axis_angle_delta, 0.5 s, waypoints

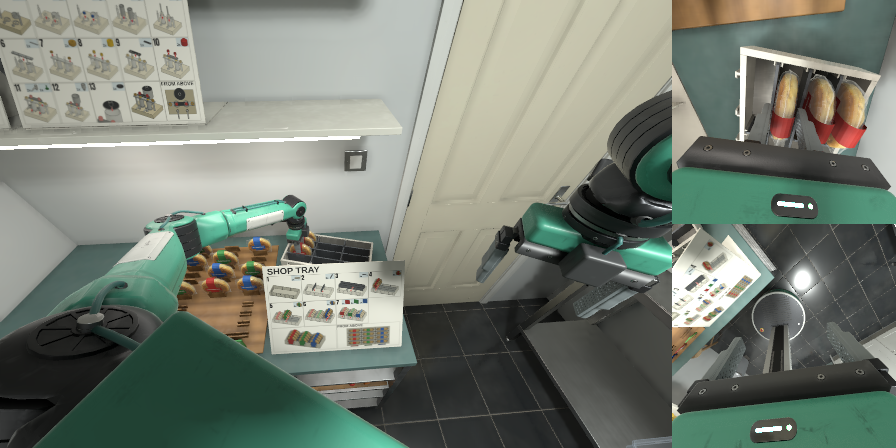R 403 -131 524, 0 0 -100, 0 -100 0, 110. L 631 451 87, -3 -2 -100, 97 26 -3, 32. Base. Head 26 43. Camera 131 38 809, 65 32 -68, 44 -90 0

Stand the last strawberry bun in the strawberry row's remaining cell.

right position: 0.0 0.0 0.0; rotation: 0.39 0.92 0.05 0.1
left position: -0.4 0.4 4.9
base: 0.0 0.0 0.0
head: -0.1 0.0
